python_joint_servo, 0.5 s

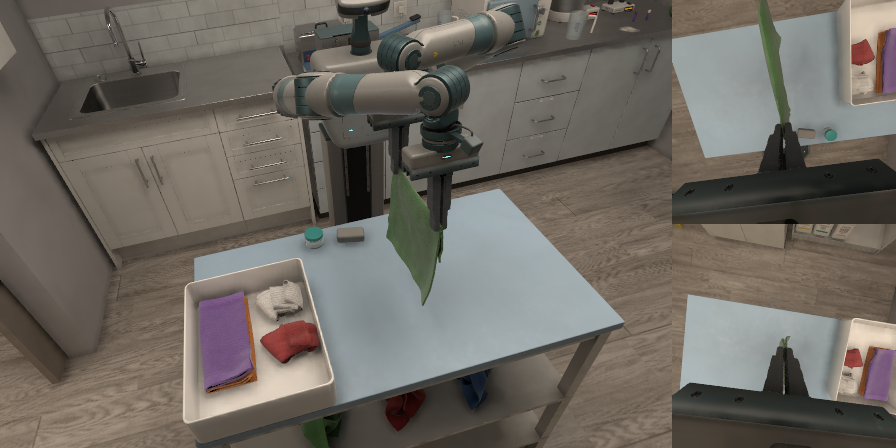R joints 114 3 -98 36 -75 99 -147, 791 -75 1193, 14 0 -99, 1 -100 0, 4. L joints 123 3 -98 74 123 -94 70, 579 -78 1191, 0 0 -100, 0 -100 0, 5. Torso joints 665. Base. Camera 1363 -393 1761, -74 15 -66, 26 96 -7
right.servo_j([1.992, 0.048, -1.712, 0.621, -1.306, 1.723, -2.574])
right.gripper.move(0.004)
left.servo_j([2.153, 0.045, -1.710, 1.287, 2.153, -1.640, 1.217])
left.gripper.move(0.005)
torso.move(0.665)
base.move(0.000, 0.000, 0.000)

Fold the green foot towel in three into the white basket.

right.servo_j([1.992, 0.055, -1.711, 0.628, -1.305, 1.721, -2.572])
right.gripper.move(0.000)
left.servo_j([2.151, 0.039, -1.710, 1.281, 2.152, -1.642, 1.216])
left.gripper.move(0.006)
base.move(0.000, -0.053, 0.000)
